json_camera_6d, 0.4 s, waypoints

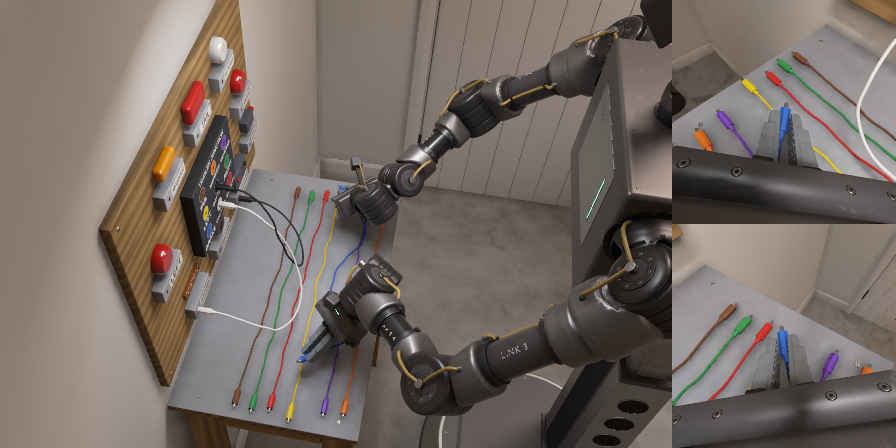R 23 -78 1710, -31 -16 94, 85 -49 20, 11. L -51 260 1424, -64 74 20, -47 -59 66, 11. Base. Camera 2198, 1 -63 -78
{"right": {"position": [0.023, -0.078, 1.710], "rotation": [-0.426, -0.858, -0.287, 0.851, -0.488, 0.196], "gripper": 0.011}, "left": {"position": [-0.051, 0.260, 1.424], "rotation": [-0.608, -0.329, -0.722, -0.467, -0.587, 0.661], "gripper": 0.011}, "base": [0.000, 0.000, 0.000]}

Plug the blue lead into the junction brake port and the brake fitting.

{"right": {"position": [0.011, -0.042, 1.653], "rotation": [-0.423, -0.862, -0.278, 0.797, -0.500, 0.339], "gripper": 0.000}, "left": {"position": [-0.108, 0.226, 1.397], "rotation": [-0.626, -0.128, -0.770, -0.292, -0.876, 0.383], "gripper": 0.000}, "base": [0.000, 0.000, 0.000]}
